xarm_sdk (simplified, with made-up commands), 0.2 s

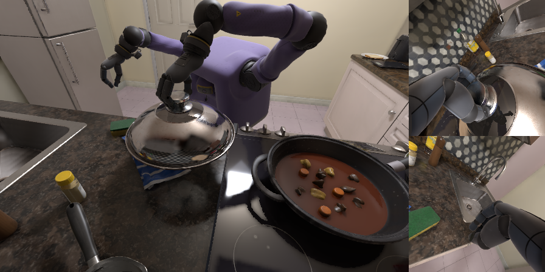R 644 -44 133, 13 -2 -99, 99 -9 13, 3, tips 17 31 105, 26 49 107, 7 49 107. L 572 370 208, -1 0 -100, -98 -20 1, 42, tips 17 -11 105, 26 -68 106, 7 -68 106. Camera 783 766 430, -48 -63 -61, -80 60 1
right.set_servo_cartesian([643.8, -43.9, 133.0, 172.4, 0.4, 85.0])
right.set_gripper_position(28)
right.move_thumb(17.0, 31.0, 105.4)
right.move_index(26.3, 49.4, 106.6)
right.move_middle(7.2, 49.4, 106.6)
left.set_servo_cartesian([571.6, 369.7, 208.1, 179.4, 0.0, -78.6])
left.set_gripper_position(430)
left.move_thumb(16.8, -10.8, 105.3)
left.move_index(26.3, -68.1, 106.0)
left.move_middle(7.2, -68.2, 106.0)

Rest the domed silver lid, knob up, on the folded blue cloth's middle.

right.set_servo_cartesian([643.4, -43.9, 133.1, 172.4, 0.4, 85.0])
right.move_thumb(17.1, 31.0, 105.4)
right.move_index(26.3, 49.6, 106.8)
right.move_middle(7.2, 49.7, 106.8)
left.set_servo_cartesian([599.6, 331.9, 188.5, 179.8, 0.0, -81.1])
left.set_gripper_position(279)
left.move_thumb(16.8, -42.8, 97.3)
left.move_index(26.3, -44.5, 98.2)
left.move_middle(7.2, -54.6, 103.2)
